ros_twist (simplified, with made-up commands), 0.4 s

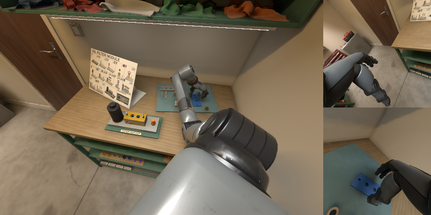R 337 -683 56, 1 0 -100, -73 -68 -1, 65, tips 17 6 124, 27 87 125, 6 87 125, -13 40 67. L 542 272 254, 0 0 -100, -100 0 0, 96, tips 17 13 122, 29 -106 123, 6 -107 125, -18 -107 121. Base. Head -48 48. Camera 103 -59 623, 45 -50 -74, -74 -67 0

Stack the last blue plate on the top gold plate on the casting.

right_twist: {linear: {x: 0.001, y: -0.008, z: -0.054}, angular: {x: 0.00, y: 0.00, z: 0.02}}
right_gripper: {position: 0.051}
right_thumb: {thumb_x: 0.000, thumb_y: 0.009, thumb_z: 0.000}
right_index: {index_x: -0.001, index_y: -0.010, index_z: 0.000}
right_middle: {middle_x: 0.000, middle_y: -0.012, middle_z: 0.000}
right_ring: {ring_x: 0.000, ring_y: 0.000, ring_z: 0.000}
left_twist: {linear: {x: 0.000, y: 0.000, z: 0.000}, angular: {x: 0.00, y: 0.00, z: 0.00}}
left_gripper: {position: 0.096}
left_thumb: {thumb_x: 0.000, thumb_y: 0.000, thumb_z: 0.000}
left_index: {index_x: 0.000, index_y: 0.000, index_z: 0.000}
left_middle: {middle_x: 0.000, middle_y: 0.000, middle_z: 0.000}
left_ring: {ring_x: 0.000, ring_y: 0.000, ring_z: 0.000}
cmd_vel: {linear: {x: 0.000, y: 0.000}, angular: {z: 0.000}}
head: {pan: 0.00, tilt: 0.00}
